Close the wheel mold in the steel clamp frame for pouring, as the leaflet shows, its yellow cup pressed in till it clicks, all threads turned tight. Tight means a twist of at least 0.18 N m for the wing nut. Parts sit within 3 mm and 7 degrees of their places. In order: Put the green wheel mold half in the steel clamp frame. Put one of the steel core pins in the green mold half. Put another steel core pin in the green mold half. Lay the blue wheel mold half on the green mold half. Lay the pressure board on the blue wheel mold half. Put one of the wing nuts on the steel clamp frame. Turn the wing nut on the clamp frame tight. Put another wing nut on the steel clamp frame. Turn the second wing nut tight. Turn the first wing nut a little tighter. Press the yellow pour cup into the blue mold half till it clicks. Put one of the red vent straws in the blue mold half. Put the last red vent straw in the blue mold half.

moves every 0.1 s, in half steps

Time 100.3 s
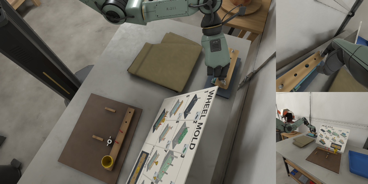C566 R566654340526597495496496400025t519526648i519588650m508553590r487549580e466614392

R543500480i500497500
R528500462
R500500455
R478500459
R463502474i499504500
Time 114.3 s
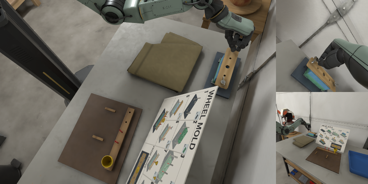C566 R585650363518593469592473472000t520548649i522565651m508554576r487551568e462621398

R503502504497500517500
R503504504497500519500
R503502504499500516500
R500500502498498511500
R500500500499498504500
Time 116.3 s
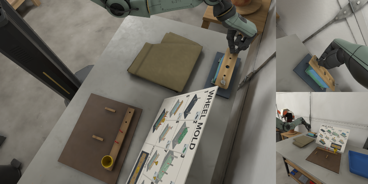C566 R585654363504594467595486474000t519548649i522565651m508554575r487551568e468612398

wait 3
Rt501507498i501492498
R500500500t500499500i500499500
Ri500501500
hold
Rt501500500
Rt501499500i500501500
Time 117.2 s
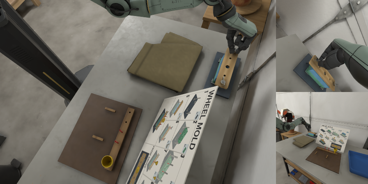C566 R585654363504594467595486474000t519546649i522567651m508554575r487551568e468612398

Rt500495499i499505499m500500501r500500501
Rt501491499i499509498m500500502r500498505
Rt500490499i499510499m500498508r500499506
Rt500490500i499510500m500499505r500499506
Rt500490501i499509501m500499508r500499506
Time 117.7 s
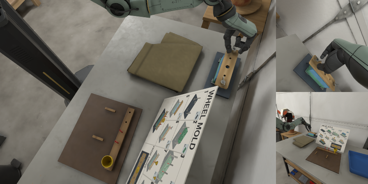C566 R585654363504594467595486474013t519534648i521580650m508553582r487550575e468612398

Rt500491500i499508500m499500506r500499505
Ri499505500m499500506r500499504
hold
Rt500499500m500500502
hold
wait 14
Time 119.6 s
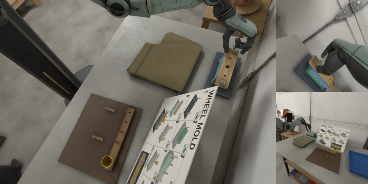C566 R585654363504594467595486474024t519526648i520586650m508552589r487548579e468612398

R487502506
R474506513
R463506509
R458500502
R459500511
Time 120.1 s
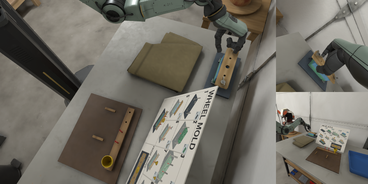C566 R577655365505594467595486474025t519526648i519589650m508552589r487548579e462621399

R469502528i500497500
R489502543i500496499
R511502547i500495499
R530502533i500494499
R545502514i500497500
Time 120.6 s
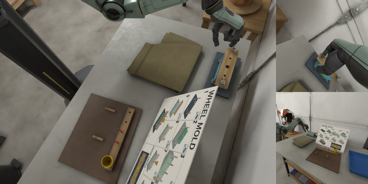C566 R578655373504594467595486473022t519526648i520583649m508552589r487548579e461622404

R543500488
R531500468i499502501
R511498457i499504501
R488498457i499506501
R468502467i499504500
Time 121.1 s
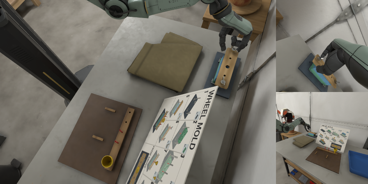C566 R582655365504594467596486474024t519526648i520586650m508552590r487548579e466616400

R454502484i499503500
R457500510
R469500530i500498500
R491500542i500496500
R512502545i500495500
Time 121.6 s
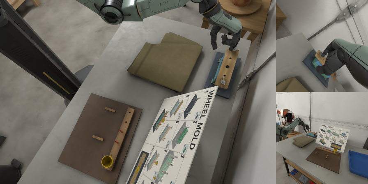C566 R575655370505594467595486473025t519526648i519588650m508552589r487548579e459624402

R530502533i500494499
R544502516i500496499
R543500492
R531500470
R508500456i499504501
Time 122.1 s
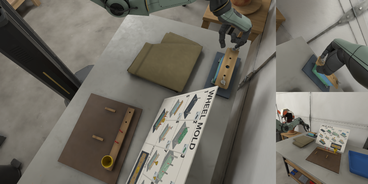C566 R584655370504594467596487474022t519526648i520581649m508552589r487548579e466616402

R488498455i499505501
R468500469i499504501
R457502488i499502500
R457502510
R467500528
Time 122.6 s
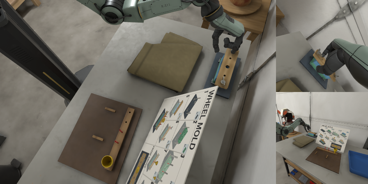C566 R575655366505594467595486474026t519526648i519590650m508552590r487548579e460623400

R489500543i500496499
R512502545i500495499
R532502533i500494499
R544502516i500496500
R543500492
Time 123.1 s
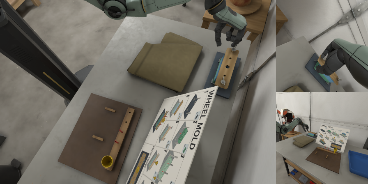C566 R581656373504594467595487473022t519526648i520582649m508552589r487548579e463620404

R531500468i499502501
R510498455i499504501
R488498455i499506501
R468502469
R455502488i499502500
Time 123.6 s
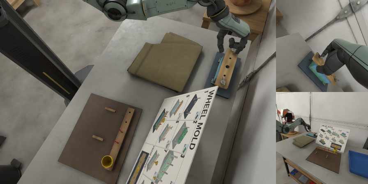C566 R580656365504594467596486474025t519526648i519588650m508552590r487548579e464618399

R457500510
R469500530
R489502543i500496499
R510502545
R530502533i500495499
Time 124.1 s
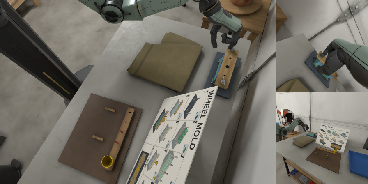C566 R576656372504594467595486473024t519526648i520585650m508552589r487548579e459624403

R544502516i500497500
R541500490
R529500470
R514498475i499504500
Ri498505501
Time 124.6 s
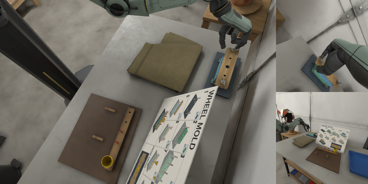C566 R584656370504594467596487474022t519526648i520582649m508552590r487548579e466616402

Ri498505501
hold
R499500496i499503500
R497500482i499503500
R492500469
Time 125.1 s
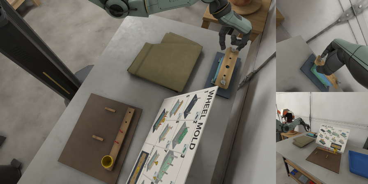C566 R583656368504594467596486474024t519526648i519586650m508552590r487548579e466616401

R480500471
R468500481
R465500498
R468500512i500497499
R480500514
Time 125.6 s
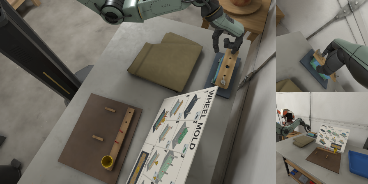C566 R576656366505594467595486474027t519526648i519591650m508552590r487548579e460623400

Ri500494499
Ri500493499
Ri500492499
R498500502i500491499
Ri501491499
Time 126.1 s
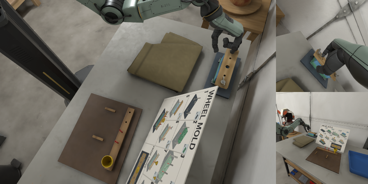C566 R575656366504594467595486473025t519526648i519589650m508552589r487548579e459623400

R499500504i501491499
R496500513i501491499
R492500522i501491499
R493502520
R497502515i501490499
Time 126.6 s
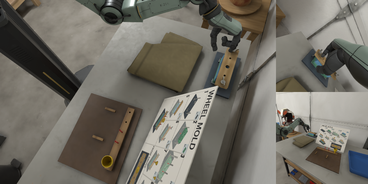C566 R574656367504594467595486473025t519526648i519588650m508552589r487548579e459624401

hold
Ri501489499
Ri501488498
hold
Ri501488498
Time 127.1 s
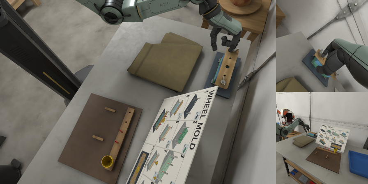C566 R574656368504594467595486473025t519526648i519587650m508552589r487548579e459624401

Ri501488498
R499502508
R500502502
R501502492i501488498
R501490492
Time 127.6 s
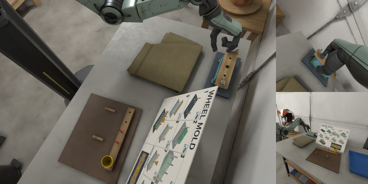C566 R574656367504594467595486473020t519526648i521577649m508552589r487548579e459624401

R501474496i500496499
R501466496502506498500i499505501
R500470490505514495500i498509501
R498478480509522492500i499509501
R497486470510530490500
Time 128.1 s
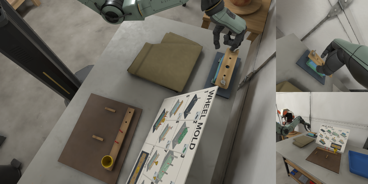C566 R574648363505596471590484460023t519526648i520584650m508552590r487548579e460622400

R498490468512534490500
R498494468512532490500
R498496468510532488500
R498498466510534488500
R498498466510534490500
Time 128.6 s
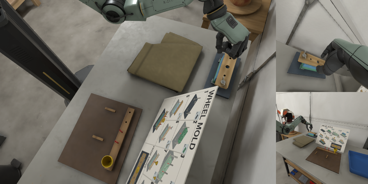C566 R574647354508598480571481432023t519526648i520585650m508552590r487548579e463619397

R496498466512532490500
R496500466512532488500
R496502466510532488500
R496500466510532490500
R496500468512534490500
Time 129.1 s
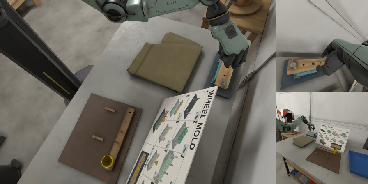C566 R573648345513598489544484412023t519526648i520585650m508552590r487548579e465615394

R496502468512534488500
R496502466510532488500
R496504466510532490500
R496504468512532490500
R497504470510530490500
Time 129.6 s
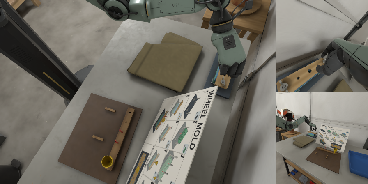C566 R572649336522597494513492401023t519526648i520585650m508552590r487548579e469609390

R497506472508528490500
R498510480507522493500
R498518488505514495500
R499522494504508497500
R498526498
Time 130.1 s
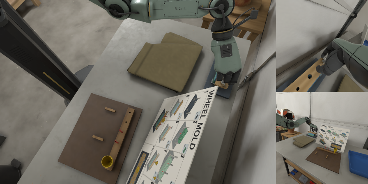C566 R572653332526596496497497400023t519526648i520585650m508552590r487548579e471605387

R500518500
R500510502
hold
R498500500
hold
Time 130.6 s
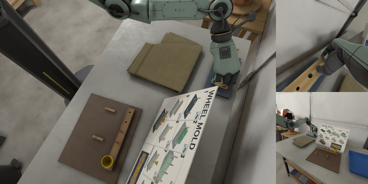C566 R572655332526596496497497400023t519526648i520585650m508552590r487548579e471605388

hold
R483498497
R460498491
R453500498
R460502513
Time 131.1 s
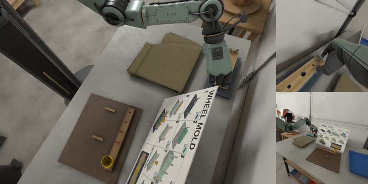C566 R565655332526596496497496400025t519526648i520587650m508552590r487548579e465614388

R479502528
R499500537i499497500
R505500530i499495500
R503500518i499492499
Ri500489499
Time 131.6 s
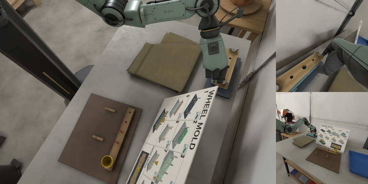C566 R563655337526596495497496400028t519526648i518593651m508552590r487548579e463617391

Ri501487499
Ri501486498
Ri501485498
Ri501484498
Ri501484498
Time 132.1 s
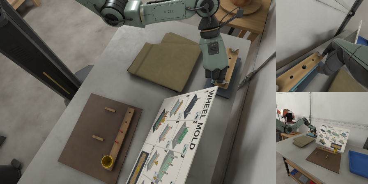C566 R563655337526596496497496400026t519526648i519590650m508552589r487548579e463617391

R501500506t500495500i501489498
R498500498
R493496493i501491498
R495480497
R496462501498498500500i500496499
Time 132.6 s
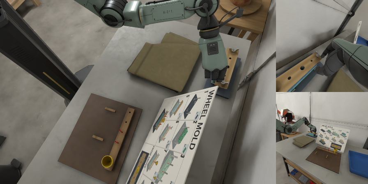C566 R562652336526596496497496400027t519522648i520582649m508552589r487548579e462618390

R490444500495492505500i500499499
R475440496492486510500i499506501
R450444491490480512500i499508501
R428454487488476514500
R414464483487472517500
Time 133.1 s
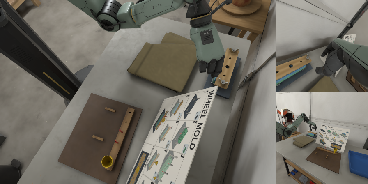C566 R549638334518598490516488402031t519521648i519590649m508552590r487548579e458623390

R403472479485472519500
R398482474485472519500
R399488468485472519500
R400494463485472519500
R401496457485472519500
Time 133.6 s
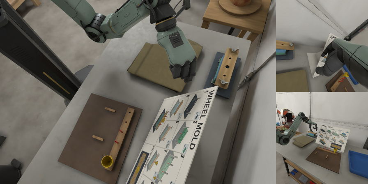C566 R521634325505598479544479413031t519521648i519590649m508552590r487548579e441636388

R402500453485470519500
R406502450487470519500
R409506445487472519500
R412508441485474517500
R415510436485472517500
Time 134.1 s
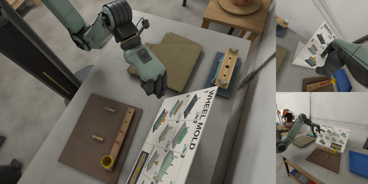C566 R495635310497594466570478432031t519521648i519590649m508552590r487548579e423644384

R418510432485472517500
R422512429485472517500
R425514424485472517500
R431516421485472517500
R432520419485472519500
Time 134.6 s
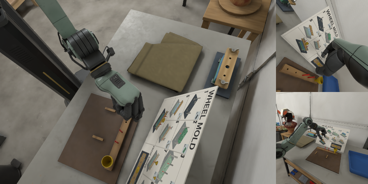C566 R474638288493587451589483457031t519521648i519590649m508552590r487548579e411647379

R438522416485472517500
R441522413485472517500
R445524412485472517500
R452526413485472517500
R459528422486476515500
